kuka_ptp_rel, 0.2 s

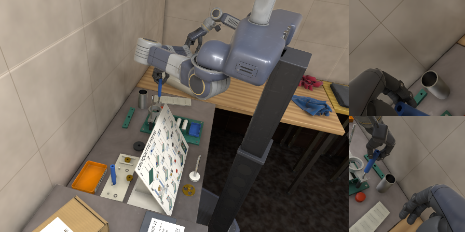R joints 91 77 -80 92 104 -74 -47, 422 -401 1158, 0 0 -100, 71 70 0, 27, tips 15 26 124, 24 68 126, 6 68 125, -10 40 66, -22 39 60. L joints -19 83 -108 69 51 -80 108, 475 -153 1044, 3 1 -100, -99 -14 -3, 9, tips 15 -34 123, 24 -57 125, 5 -59 125, -10 -43 56, -22 -42 51. Torso joints 757. Base. Camera -123 825 1744, 34 -69 -63, -85 -52 10

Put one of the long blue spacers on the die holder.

R: PTP_REL {A1 0.05, A2 -0.33, A3 -0.30, A4 0.01, A5 -0.29, A6 0.24, A7 -0.18}
L: PTP_REL {A1 -0.97, A2 -3.08, A3 -1.60, A4 -2.76, A5 -1.95, A6 2.52, A7 1.06}
L: GRIP(0.0)
L: SET_index({index_x -1.2, index_y 1.5, index_z -1.3})
SET_torso({t1 3.1})
